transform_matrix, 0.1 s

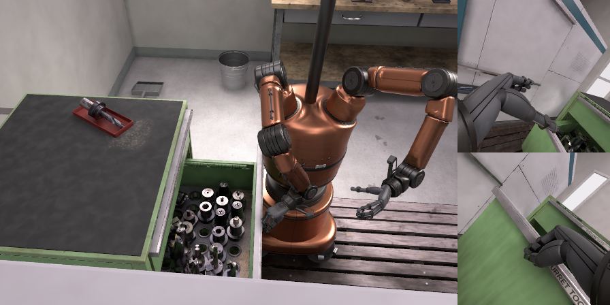R 464 -155 257, 38 -38 -84, 46 -71 53, 0, tips 11 33 104, 18 40 105, 4 40 105, -8 30 96. L 528 105 543, 3 -98 -18, -99 -1 -10, 81, tips 13 10 103, 18 -89 104, 3 -89 105, -11 -90 102. Camera 1302 -230 1488, -71 -6 -70, -8 100 0
right matrix: 0.800 0.462 0.383 0.464 0.592 -0.709 -0.383 -0.155 0.094 0.533 -0.841 0.257; gripper: 0.000; thumb: 0.011 0.033 0.104; index: 0.018 0.040 0.105; middle: 0.004 0.040 0.105; ring: -0.008 0.030 0.096
left matrix: -0.100 -0.994 0.033 0.528 -0.185 -0.014 -0.983 0.105 0.978 -0.104 -0.183 0.543; gripper: 0.081; thumb: 0.013 0.010 0.103; index: 0.018 -0.089 0.104; middle: 0.003 -0.089 0.105; ring: -0.011 -0.090 0.102

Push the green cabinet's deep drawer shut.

right matrix: 0.801 0.461 0.382 0.461 0.590 -0.714 -0.376 -0.178 0.100 0.526 -0.844 0.253; thumb: 0.012 0.037 0.103; index: 0.018 0.040 0.104; ring: -0.010 0.042 0.102
left matrix: -0.101 -0.994 0.033 0.528 -0.188 -0.013 -0.982 0.103 0.977 -0.105 -0.185 0.544
